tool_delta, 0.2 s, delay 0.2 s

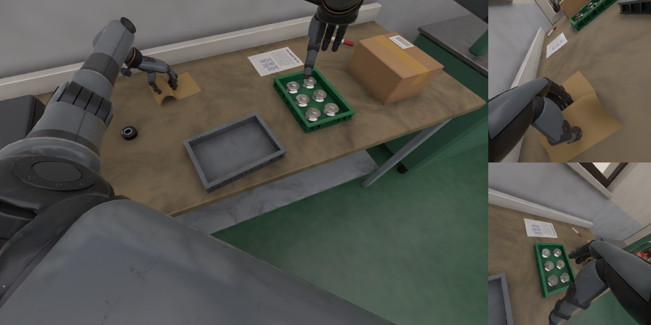R 159 282 446, 0 100 0, 41 0 91, 96, tips 17 -13 122, 29 106 124, 6 107 125, -18 107 121. L -307 550 669, 0 100 0, -86 0 -52, 40, tips 17 -19 124, 26 -77 125, 6 -74 124, -15 -74 121. Camera 1387, 0 86 51, 100 0 0

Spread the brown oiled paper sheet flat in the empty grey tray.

R501501501500500500500 L500502505499500500466t502477495i499517497m500509498r500507500
